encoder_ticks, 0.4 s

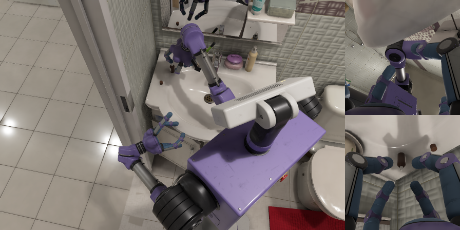R joints 27 -2 107 60 -151 22, 638 -254 1002, 35 -1 -94, 73 63 26, 54, tips 0 -37 179, 37 0 179, 0 37 179, -37 0 179. L joints -2 -5 86 -139 133 -46, 387 -37 903, -26 -96 10, 96 -27 -12, 50, tips 0 35 179, 146 0 157, 0 -35 179, -146 0 158. Camera -78 351 2085, 40 -31 -86, -64 -77 -3
2352,2030,3270,2729,333,2301,54,0,-37,179,37,0,179,0,37,179,-37,0,179,2029,1990,3031,464,3559,1530,50,0,35,179,146,0,157,0,-35,179,-146,0,158

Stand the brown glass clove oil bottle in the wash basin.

done
